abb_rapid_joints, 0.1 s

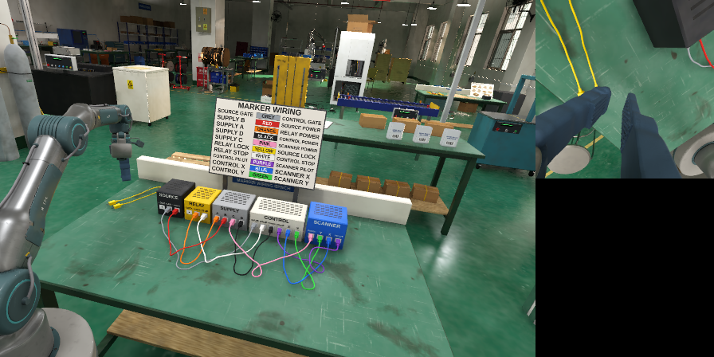R joints -3 48 52 -5 92 -114, 683 11 943, -21 -11 -97, -86 -44 24, 21. Torso joints 44. Base. Camera -406 -516 1481, 91 -3 -41, 0 -100 8
MoveAbsJ [-3.1,47.7,52.4,-5.4,92.3,-113.7], vmax, fine, tool0;
g_MoveTo 20.7;
Set_torso [44.3];
Set_base [0.0,0.0,0.0];

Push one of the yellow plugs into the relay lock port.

MoveAbsJ [-8.3,53.8,41.8,-7.8,96.8,-123.4], vmax, fine, tool0;
Set_base [0.0,0.2,0.0];
